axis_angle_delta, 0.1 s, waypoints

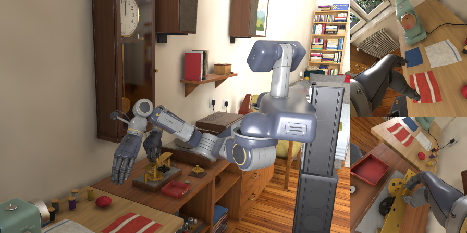R 602 -236 125, -2 -13 -99, 18 97 -13, 15, tips 15 31 124, 24 61 126, 7 62 125, -10 43 56, -22 42 51. L 533 210 248, 12 -11 -99, 3 -99 11, 96, tips 15 12 123, 21 -106 124, 4 -106 125, -13 -107 122, -28 -104 102. Base. Camera -1 1128 709, 34 -91 -24, -94 -35 2

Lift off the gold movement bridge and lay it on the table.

right position: -0.1 0.2 0.6; rotation: 0.01 0.02 -1.00 3.5; gripper: 0.0; thumb: 0.2 1.7 -0.6; index: -0.2 -0.9 -0.3; middle: -0.1 -0.7 -0.3; ring: 0.0 0.0 0.0; little: 0.1 -0.1 0.1
left position: -0.1 0.0 0.0; thumb: 0.0 0.0 0.0
base: 0.0 0.0 0.0
